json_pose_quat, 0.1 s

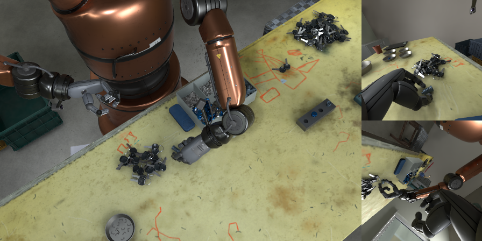R 443 -164 186, 93 27 -25, -28 96 1, 5, tips 14 27 90, 15 52 91, 5 37 62, -9 34 56. L 545 -45 11, -52 -27 -81, -46 89 0, 9, tips 14 -25 103, 13 -56 104, 6 -36 60, -8 -34 53. Camera 918 -171 913, -44 17 -88, 46 89 -6
{"right": {"position": [0.443, -0.164, 0.186], "rotation": [0.605, -0.108, 0.784, 0.088], "gripper": 0.005, "thumb": [0.014, 0.027, 0.090], "index": [0.015, 0.052, 0.091], "middle": [0.005, 0.037, 0.062], "ring": [-0.009, 0.034, 0.056]}, "left": {"position": [0.545, -0.045, 0.011], "rotation": [0.301, 0.224, -0.924, 0.075], "gripper": 0.009, "thumb": [0.014, -0.025, 0.103], "index": [0.013, -0.056, 0.104], "middle": [0.006, -0.036, 0.060], "ring": [-0.008, -0.034, 0.053]}}

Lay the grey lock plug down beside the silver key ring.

{"right": {"index": [0.015, 0.051, 0.091]}, "left": {"position": [0.545, -0.045, 0.020], "gripper": 0.005, "thumb": [0.013, -0.026, 0.103], "index": [0.014, -0.054, 0.104], "middle": [0.006, -0.037, 0.058], "ring": [-0.008, -0.034, 0.052]}}
